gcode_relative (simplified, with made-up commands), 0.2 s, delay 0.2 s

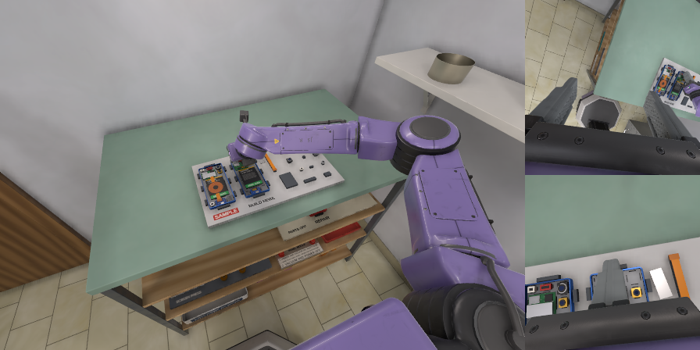R 644 -162 37, 65 1 -76, 1 -100 -1, 0. L 503 339 385, 28 -18 -94, 17 -96 23, 94. Base. Head -22 48. Camera 120 -29 530, 62 -25 -74, -37 -93 0

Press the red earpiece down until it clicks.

T1 G91 G1 X-5.2 Y-7.7 Z15.1 A0.0 B0.0 C0.0 S0.3
